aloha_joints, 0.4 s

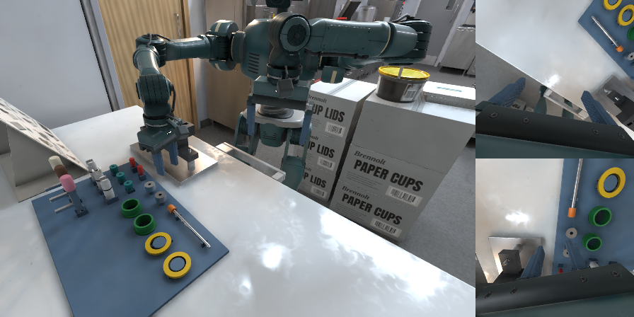R joints 94 24 -98 66 -84 86 -42, 579 -159 114, -1 0 -100, 99 -13 -1, 42. L joints 108 25 -96 80 -74 94 -125, 515 110 234, 0 0 -100, 0 -100 0, 110. Torso joints 411. Base. Camera 1010 191 498, -78 -27 -56, -34 94 2
[1.886, 0.437, -1.679, 1.394, -1.296, 1.647, -2.190, 1.00, 1.642, 0.425, -1.719, 1.145, -1.460, 1.496, -0.730, 0.38, 0.411, 0.000, 0.000, 0.000]

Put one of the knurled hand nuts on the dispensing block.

[1.886, 0.438, -1.679, 1.395, -1.296, 1.647, -2.189, 1.00, 1.577, 0.320, -1.719, 0.889, -1.472, 1.470, -1.040, 0.38, 0.411, 0.000, 0.000, 0.000]
